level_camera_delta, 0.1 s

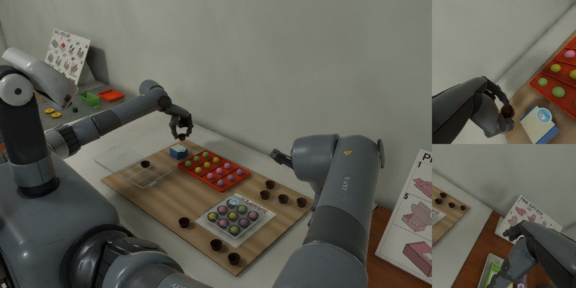R 230 508 583, -1 100 -1, 81 1 59, 96, tips 17 -13 122, 29 106 123, 6 107 125, -18 107 121. L -138 674 1281, -1 100 0, -81 -1 -59, 16, tips 17 -23 124, 25 -67 125, 6 -44 71, -13 -41 64. Camera 750, 0 49 87, 100 1 0

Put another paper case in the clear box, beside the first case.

R500500500500500500500 L477491463499509499485t501497499i500503499m500500500r500500500
